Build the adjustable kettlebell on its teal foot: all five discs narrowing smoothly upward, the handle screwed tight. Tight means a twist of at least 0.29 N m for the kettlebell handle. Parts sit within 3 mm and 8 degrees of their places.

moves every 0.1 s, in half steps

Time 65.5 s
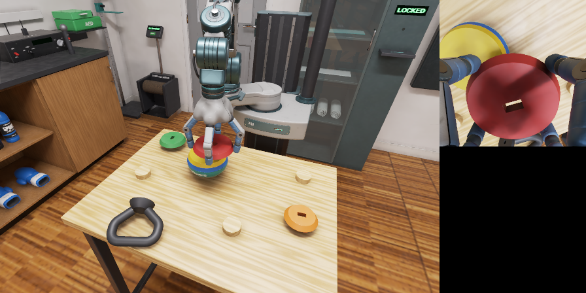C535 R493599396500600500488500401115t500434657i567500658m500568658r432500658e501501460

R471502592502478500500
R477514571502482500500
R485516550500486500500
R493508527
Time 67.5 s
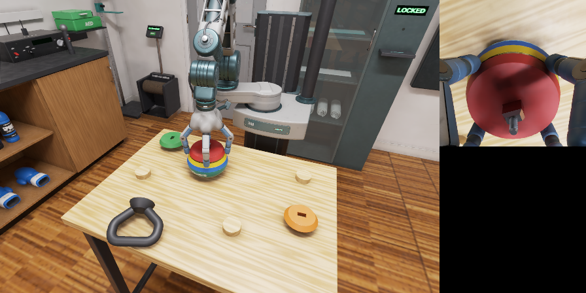C535 R487617413500600500502500400115t500434657i567500658m500568658r433500658e498502463

R500498500t500522499i465501496m500464496r535501496
Rt500508500i488500500m500488500r512500500
Rt500499500i501500500m500501500r499500500
Rt500497500i503500500m500503500r497500500
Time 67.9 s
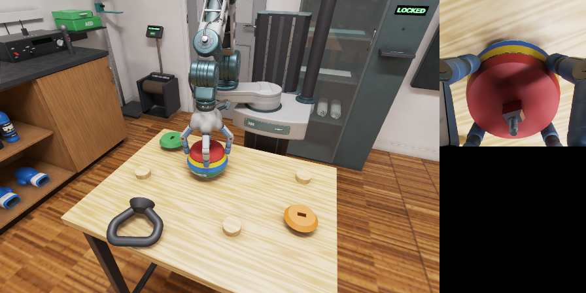C535 R487618413500600500502500400118t500433657i568500658m500570658r431500658e498502463

Rt500496500i504500500m500504500r496500500
R500498502r496500500
Rt500496500m500501500r498500500
Rt500498500
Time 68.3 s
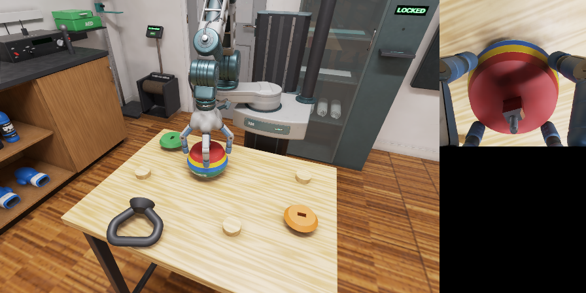C535 R487617413500600500502500400125t500429657i571500658m500573658r428500658e498502464

R500496502
R494474505
R485452514t500504500i496500500m500496500r504500500
R462456538t500508501i490500501m500489501r510500501
